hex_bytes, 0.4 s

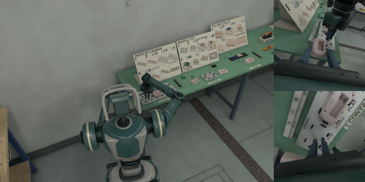R 10 1388 1396, 2 100 -3, 91 -3 -40, 14. L -132 1344 1387, 80 47 38, 43 0 -90, 49. Base. Camera 2242, -4 68 73, 100 6 0

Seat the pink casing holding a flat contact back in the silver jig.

8097D17FC81F808BABDF68008008008008008009B1800800800
